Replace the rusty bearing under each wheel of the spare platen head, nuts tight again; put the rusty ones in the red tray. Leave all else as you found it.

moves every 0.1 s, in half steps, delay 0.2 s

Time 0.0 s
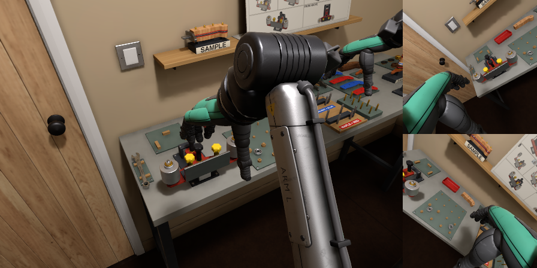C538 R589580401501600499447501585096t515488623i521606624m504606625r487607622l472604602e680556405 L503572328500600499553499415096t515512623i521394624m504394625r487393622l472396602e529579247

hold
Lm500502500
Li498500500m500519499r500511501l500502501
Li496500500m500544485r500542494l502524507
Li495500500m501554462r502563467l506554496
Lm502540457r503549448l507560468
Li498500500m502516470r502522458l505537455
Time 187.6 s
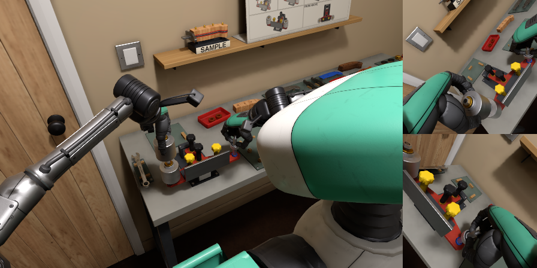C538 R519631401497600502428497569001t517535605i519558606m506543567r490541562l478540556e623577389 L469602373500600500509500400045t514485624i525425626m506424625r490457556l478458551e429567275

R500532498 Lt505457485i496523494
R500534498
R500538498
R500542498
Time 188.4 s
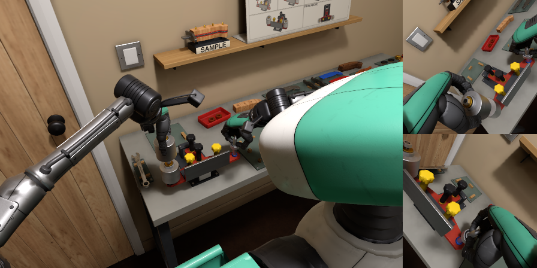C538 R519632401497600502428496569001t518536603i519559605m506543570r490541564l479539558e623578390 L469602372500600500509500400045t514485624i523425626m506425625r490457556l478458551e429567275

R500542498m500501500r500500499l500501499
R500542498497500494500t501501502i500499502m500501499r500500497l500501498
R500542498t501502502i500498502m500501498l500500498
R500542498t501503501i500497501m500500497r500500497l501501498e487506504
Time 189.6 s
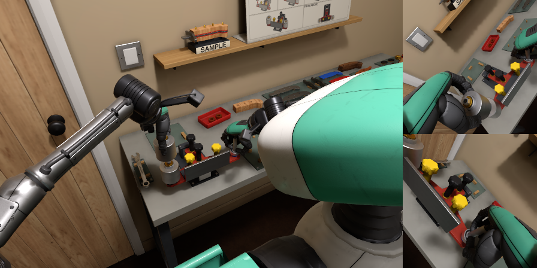C538 R519638400498600501428498569002t517536603i519560604m506545563r490542557l478541552e622579390 L469602372500600500509500400045t514485624i523425626m506425625r490457556l478458551e429567275

hold
R500542498
R501544496
R501548496
R500548498
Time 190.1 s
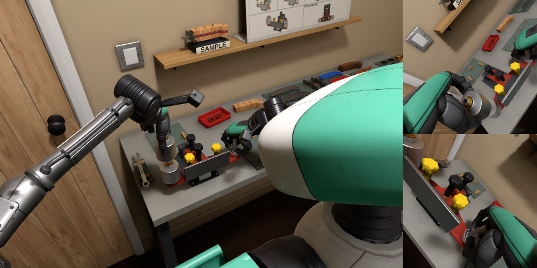C538 R519639400498600501428498569002t517536603i519560604m506545562r490542556l478542551e622580390 L469601372500600500509500400045t514485624i523425626m506425625r490457556l478458551e429567275

Rr500501499
R496502503500500500500
hold
Rt501506499
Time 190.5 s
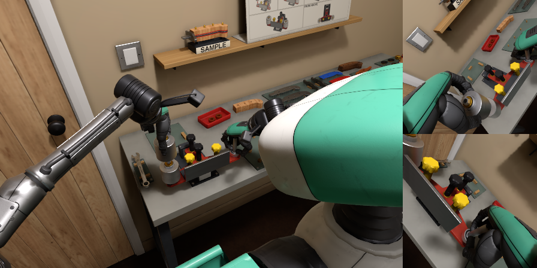C538 R519639400497600501428497569002t517536603i519560604m506545562r490543556l478542551e622580390 L469601372500600500509500400045t514485624i523425626m506425625r490457556l478458551e429567275

R498508502
R498508502
R498510502t501504500i500498500
R498512502499500496500t501502500i500499500
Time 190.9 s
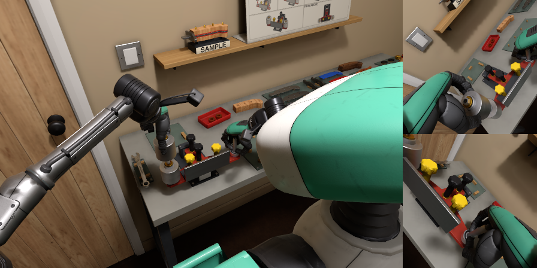C538 R519639401497600501428497569001t517535604i519558606m507545563r490543556l478542551e623580390 L469601373500600500509500400045t514485624i523425626m506425625r490457556l478458551e429567275

R498516502t501501501i500500501m500500502r500499502l501499501
R498518500t500501501i500501501m500499503r500499503l501499502
R498522500t500500501m500499504r500499504l501499503
R498526500499500496500m500499504r500499503l500499503
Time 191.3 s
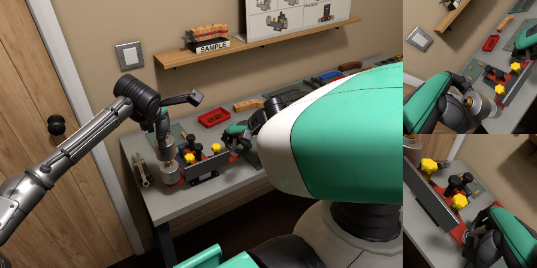C538 R519639401497600501428497569001t517535604i519558606m507545563r490543556l478542551e622580390 L469602373500600500509500400045t514485624i523425626m506425625r490457556l478458551e429567275

R498528500t500500502i499501502m500500504r500499503l500499503
R500532500m500500504
R500536500497500494500t500499502m500500504r500500502l501500502
R500538500i499501502r500500502
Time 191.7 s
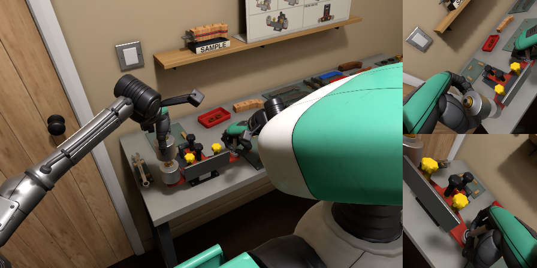C538 R519639401497600501428497569000t517536604i519559605m507543567r490541561l478540555e622580390 L469601372500600500509500400045t514485624i523425626m506425625r490457556l478458551e429567275

R500542498
R500546498t501500502i500500502
R500548498497500494500t501502502i500498502m500501500r500500499l500500499
R495504505500500500500t501504501i500496501m500500498r500500497l500500498
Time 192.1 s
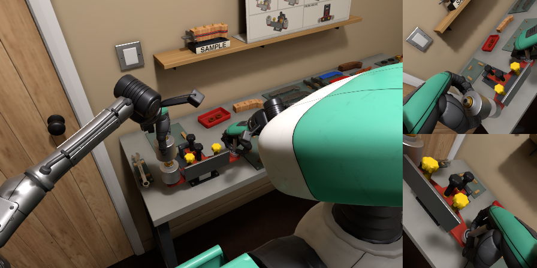C538 R519639401498600501428498569000t517536603i519560604m506543570r490541563l479540557e622581390 L469601372500600500509500400045t514485624i523425626m506425625r490457556l478458551e429567275

Ri500495501m500500497
Rt501505500m500500497r500500497l501501498
R498508502m500500497r500501497l501501498
Rm500500497l500501498
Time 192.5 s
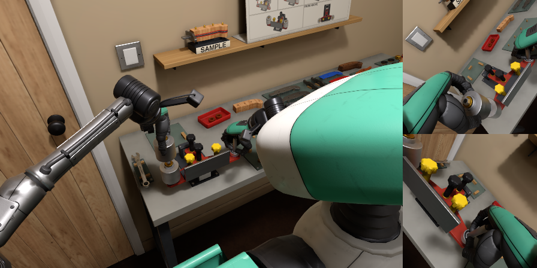C538 R519639401497600501428497569001t517535604i519558606m506543568r490541561l479540555e623581390 L469602373500600500509500400045t514485624i523425626m506425625r490457556l478458551e429567275

Rt501505499m500500497r500501497l500500498
R498510502t500503500i500499500m500500497l500501498
R498512502498500498500t500502501i500500501m500501498
R498516502m500501500r500500501l500500501
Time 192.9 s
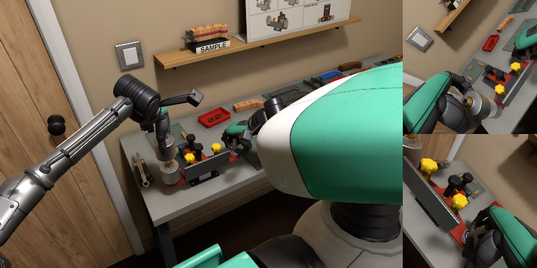C538 R519639401497600501428497569001t517535604i519558606m506544565r490542557l478541552e623581390 L469602373500600500509500400045t514485624i523425626m506425625r490457556l478458551e429567275

R498520502t500501501i500501501m500500502r500500503l500499502
R498522500499500496500m500500503r500499503l501499503
R498526500t500500502m500500504r500499503l501499503
R498530500i499501502m500500504r500499503
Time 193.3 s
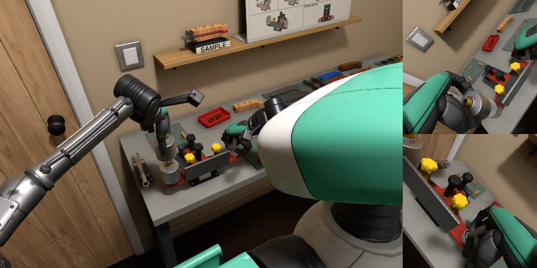C538 R519639401497600501428497569001t517536604i519559605m506544566r490542559l478541553e622581390 L469601372500600500509500400045t514485624i523425626m506425625r490457556l478458551e429567275

R498532500m500500504l500499502
R498536500r500500502
R498540500497500494500m500500503l500500502
R498542498r500500502
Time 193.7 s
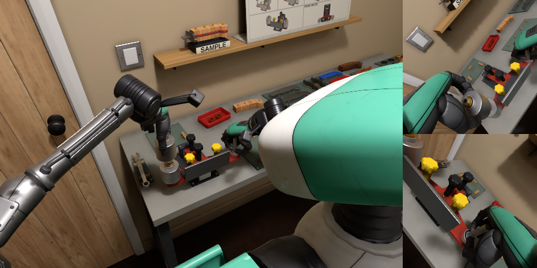C538 R519639401497600501428497569001t517536603i519559605m506544569r490541562l479540556e622581390 L469601372500600500509500400045t514485624i523425626m506425625r490457556l478458551e429567275

R498546498m500500501r500500501
R500548498t501501502i500499502m500500499r500500499l500500499
R500550498t501503502i500497502m500500497r500500497l500500498
R498552498t501504501i500496501
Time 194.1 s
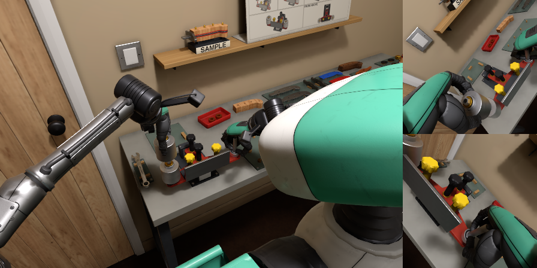C538 R519639401498600501428497569001t517536603i519560604m506543570r490541563l478540557e622581390 L469601372500600500509500400045t514485624i523425626m506425625r490457556l478458551e429567275

R498552498495500491500t501505501i500494501m500500497r500500497l501501498
R495504505500500500500t501506501m500500497r500500497l501501498 L495502507
R495504507500500500500m500500497l501501498
R495508505m500500497r499501497l500500498
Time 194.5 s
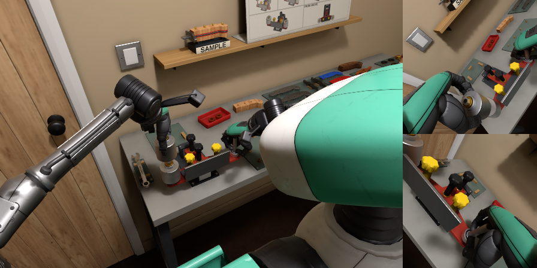C538 R519639400498600501428498569001t517536602i519560604m506544568r490541560l479540555e622581391 L469601372500600500509500400045t514485624i523425626m506425625r490457556l478458551e429567275

Rl500500498
Ri501496498m500501498 Lt506457485i498523494m499522491
Rt501507498m500501498r500501499l500501498
Rt501504499i500499499
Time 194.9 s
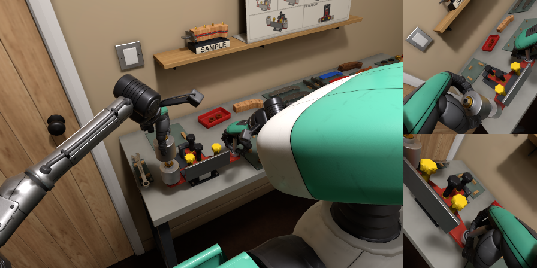C538 R519639401497600501428497569001t517535605i519558606m506544565r490542557l478541552e622582390 L469602372500600500509500400045t515485624i523425626m506425625r490457556l478458551e429567275

Rt501503500i500499500
R498500502t500501500i500499500l500500501
R498484502t500499500i500499500m500500501r500499500 Lt502457485m501521492
R496460501500500498500i500501500
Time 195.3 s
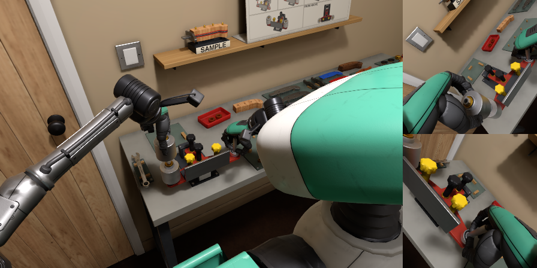C538 R519638401498600501428498569002t517535605i519558606m506545563r490542556l478542551e622581390 L469602373500600500509500400045t517485625i523425626m505425625r490457556l478458551e429567275

R498434502500498498500t500498500i500502500
R498420500t500498500i500503500e497466496 L504498501
R498418500498500498500t500499499i500501500e493462493 L508498503
R501424504499498496500t499495499i499506500m500499501r500500502l500499501 L517500510t501457485
